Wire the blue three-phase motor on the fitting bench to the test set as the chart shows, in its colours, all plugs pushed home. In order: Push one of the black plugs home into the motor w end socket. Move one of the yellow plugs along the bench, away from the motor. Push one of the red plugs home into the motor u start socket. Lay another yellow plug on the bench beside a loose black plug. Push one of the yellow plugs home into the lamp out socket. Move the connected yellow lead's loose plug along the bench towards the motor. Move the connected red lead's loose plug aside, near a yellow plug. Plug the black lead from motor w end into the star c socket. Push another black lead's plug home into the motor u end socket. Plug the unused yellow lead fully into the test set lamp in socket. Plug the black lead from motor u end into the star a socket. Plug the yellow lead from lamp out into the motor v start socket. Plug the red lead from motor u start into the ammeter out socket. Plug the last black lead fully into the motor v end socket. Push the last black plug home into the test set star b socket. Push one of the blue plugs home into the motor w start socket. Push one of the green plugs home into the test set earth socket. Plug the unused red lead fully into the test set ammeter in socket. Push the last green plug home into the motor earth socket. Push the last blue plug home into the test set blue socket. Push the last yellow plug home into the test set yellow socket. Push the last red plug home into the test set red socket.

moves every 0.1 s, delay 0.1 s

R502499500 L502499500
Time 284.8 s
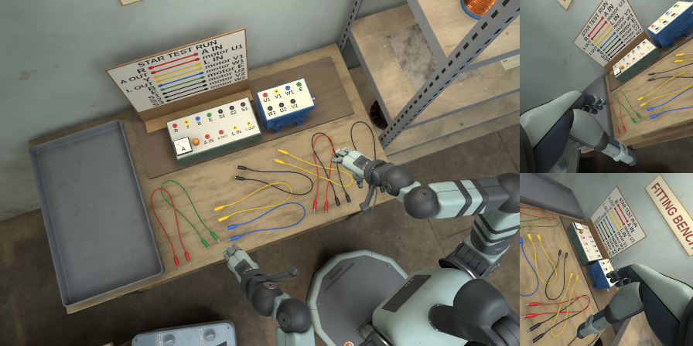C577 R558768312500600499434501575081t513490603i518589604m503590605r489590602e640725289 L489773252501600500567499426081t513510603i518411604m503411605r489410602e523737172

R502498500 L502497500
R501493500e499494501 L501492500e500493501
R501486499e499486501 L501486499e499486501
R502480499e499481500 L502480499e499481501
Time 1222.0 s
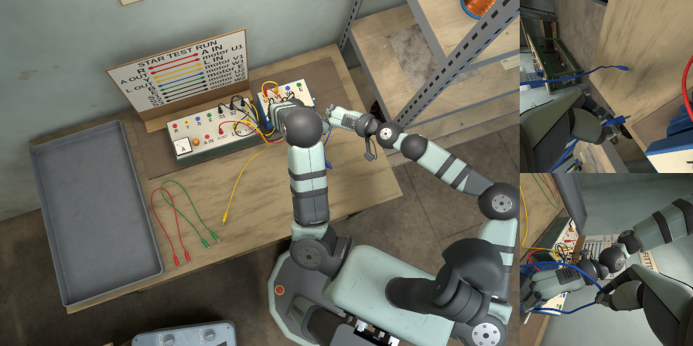C577 R551779359481576562405469508000t512535605i514542605m505537553r491536547e637732284 L547818367527576559437468570001t513471604i514451605m505463561r492466554e523715323

Li502518492m500500497
Lr500500498
Lm500500497r500500498
hold
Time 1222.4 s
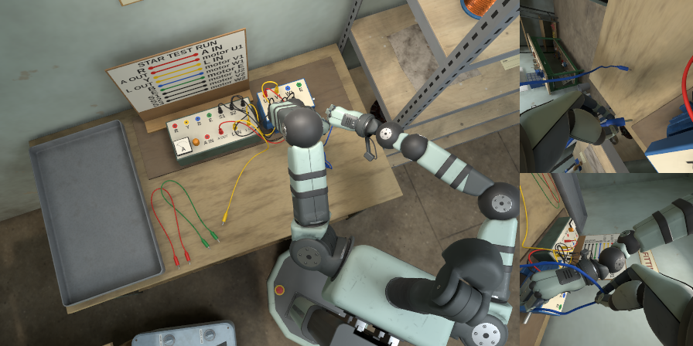C577 R551779359481576562405469508000t512535605i514542605m505537553r491536547e637732284 L547818367527576559437468570000t510470604i514452605m505463557r492466552e523715323

Lt504482493i503518492m500500497r500500498
hold
Lm500500498r500499498
R501500498 L500499498
R503502497499501500500 L498499496
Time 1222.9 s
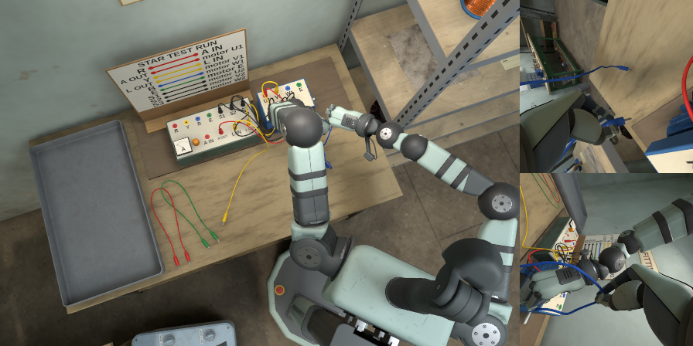C577 R551779359481576562405469508000t512535605i514542605m505537553r491536547e637732284 L547818367527576559437468570001t511471604i513452605m505463554r492466549e523715323

R506506496498503499500 L496499493m500499499r500499498
R510509495497505498500 L493498491
R512512494497506498500 L490497489
R514515494496506498500 L489498486e491496496
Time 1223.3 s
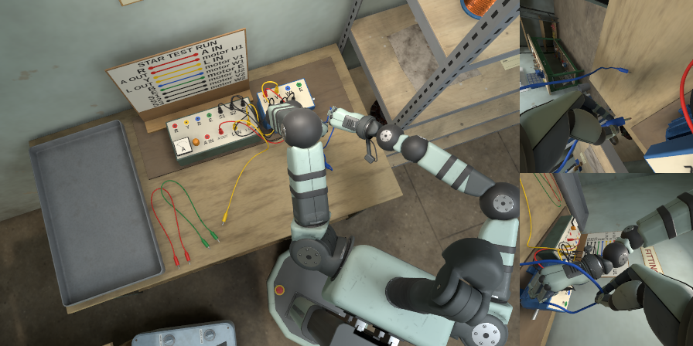C577 R553782358484578560405471513000t512535605i514542605m505537553r491536547e638731284 L546818365527576559437468570001t511471604i513452605m505462553r492465547e522714322

R515517493495507497500 L488498485
R516517493495508497500 L487498484
R516517493495508497500 L487497485
R514516494496506497500 L490498488
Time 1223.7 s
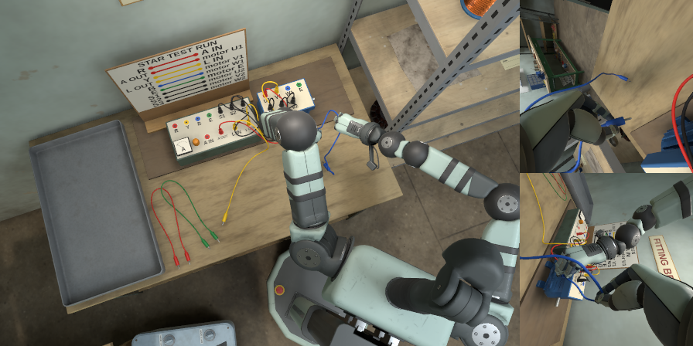C577 R560789356494583556406476525000t512535605i514542605m505537553r491536547e640731284 L540817359527576559437468570001t511471604i514452605m506462553r492464547e519711320

R512513495496505497500 L494498491
R509509496497504498500 L497499495
R506505496498503499500
R503503497
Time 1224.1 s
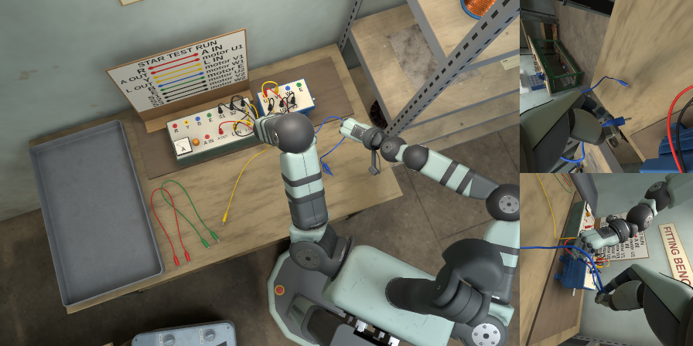C577 R565795354501586551408481534000t512535605i514542605m505537553r491536547e641731283 L537817356527576559437468570001t511471604i514452605m506462553r492464547e517710319

R501500498
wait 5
R501499498
hold
hold
R501499498
hold
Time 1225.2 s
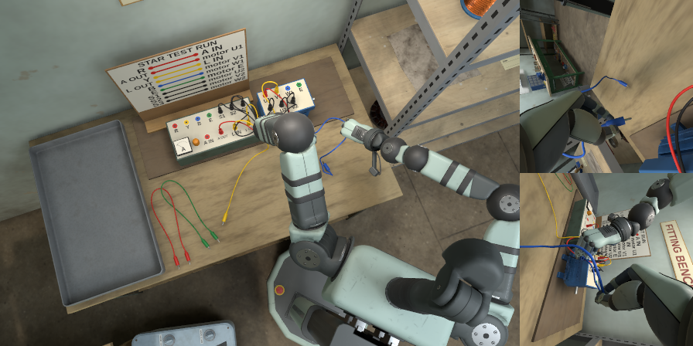C577 R566796353502586550408482535000t512535605i514542605m505537553r491536547e642731283 L537817356527576559437468570001t511471604i514452605m506462553r492464547e517710319

hold
hold
hold
hold
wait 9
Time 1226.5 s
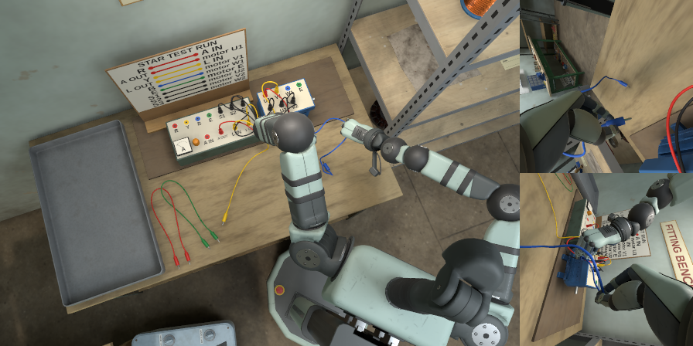C577 R566796353502586550408482535000t512535605i514542605m505537553r491536547e642731283 L537817356527576559437468570001t511471604i514452605m506462553r492464547e517710319

hold
hold
hold
hold
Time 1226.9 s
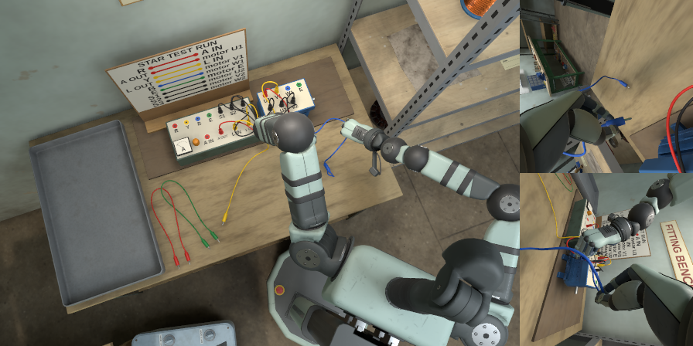C577 R566796353502586550408482535000t512535605i514542605m505537553r491536547e642731283 L537817356527576559437468570001t511471604i514452605m506462553r492464547e517710319

hold
hold
hold
hold
